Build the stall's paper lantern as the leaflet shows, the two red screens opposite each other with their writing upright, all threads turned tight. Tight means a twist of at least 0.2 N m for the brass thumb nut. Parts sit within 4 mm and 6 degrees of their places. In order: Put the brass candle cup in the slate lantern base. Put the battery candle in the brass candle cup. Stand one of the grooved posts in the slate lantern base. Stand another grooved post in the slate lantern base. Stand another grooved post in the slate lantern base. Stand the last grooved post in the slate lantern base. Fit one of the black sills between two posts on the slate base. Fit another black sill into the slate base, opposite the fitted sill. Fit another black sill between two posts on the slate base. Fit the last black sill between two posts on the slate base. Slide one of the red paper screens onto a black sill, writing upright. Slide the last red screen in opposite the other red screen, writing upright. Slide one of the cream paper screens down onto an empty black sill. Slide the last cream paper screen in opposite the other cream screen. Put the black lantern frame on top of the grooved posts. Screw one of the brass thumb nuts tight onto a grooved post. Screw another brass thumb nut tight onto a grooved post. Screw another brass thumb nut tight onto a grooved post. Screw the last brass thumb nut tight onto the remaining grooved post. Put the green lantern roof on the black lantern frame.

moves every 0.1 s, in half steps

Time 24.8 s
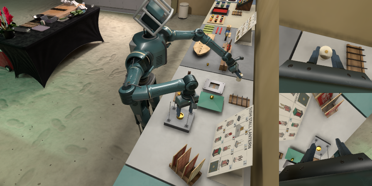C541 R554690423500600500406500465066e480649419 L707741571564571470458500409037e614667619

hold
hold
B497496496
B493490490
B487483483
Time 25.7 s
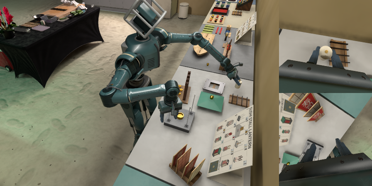C541 R528690411500600500403500474066e454649415 L693742544561571464449500414037e605667601

B473466463
B474467464
B476469467
B479473471
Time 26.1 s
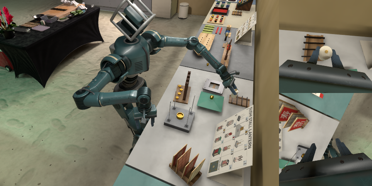C541 R496690402500600500401500484066e423649413 L675741516557570458440500420037e593667582

B483477475
B487483481
B492489489
B497496496
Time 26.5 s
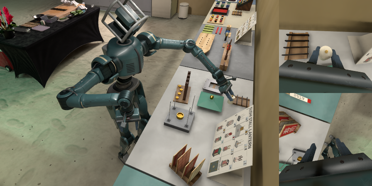C541 R478690398500600500400500490066e406649414 L664741501555570455436501423037e586667572

hold
hold
hold
hold
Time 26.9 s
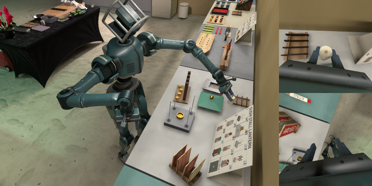C541 R479690398500600500400500490066e407649414 L664742502554571455436500423037e586667572

L484488479500510500500
L466478455500522500500
L444466431500532500500
L428458418500538500500
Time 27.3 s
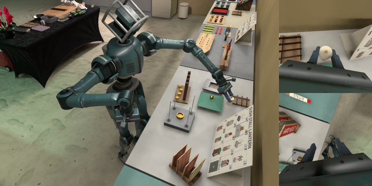C541 R478690398500600500400500490066e406649414 L657737493548571448426500433037e586666573

L416454413500542500500e501484494
L410454416500544500500e501486492
L402454425500546500500e500488498
L394456436500544500500e502490500
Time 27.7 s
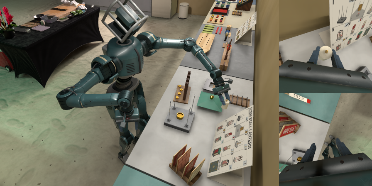C541 R478691398500600500400500490066e406649414 L639728476529571436409501459037e587663572

L387456449500544500500e501486506
L383456462500542500500e499484514
Re500496500 L380456476500540502500e501484518
L376462487500542502500e500486520
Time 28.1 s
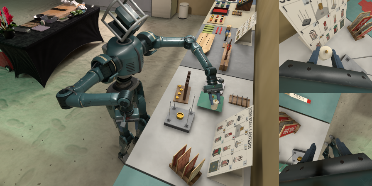C541 R478690398500600500400500490066e406648414 L614718467509571430401501488037e587659574

L376462497500540500500
L379458506500538500500
L378462520500538500500
L379466528500538502500e497488528
